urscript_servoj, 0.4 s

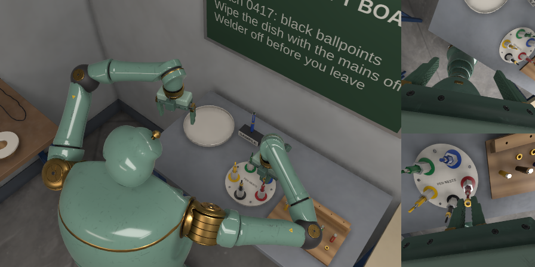R joints 49 67 -33 121 133 -138 117, 394 -351 996, 0 0 -100, -34 -94 0, 13. L joints 129 11 -92 89 -98 117 -140, 412 -1 1201, 0 0 -100, 0 -100 0, 110. Torso joints 326. Base. Camera -318 -401 2166, 56 24 -79, 36 -93 -3
servoj([0.8590, 1.1650, -0.5759, 2.1193, 2.3288, -2.4148, 2.0431]) # right
rq_move(225) # right
servoj([2.2560, 0.1970, -1.6004, 1.5565, -1.7069, 2.0358, -2.4473]) # left
rq_move(0) # left
set_torso([0.326])
set_base([0.000, 0.000, 0.0000])

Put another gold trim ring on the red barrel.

servoj([0.8313, 1.1607, -0.5622, 2.1175, 2.3026, -2.3989, 2.0238]) # right
rq_move(255) # right
set_base([0.000, 0.000, 0.0001])
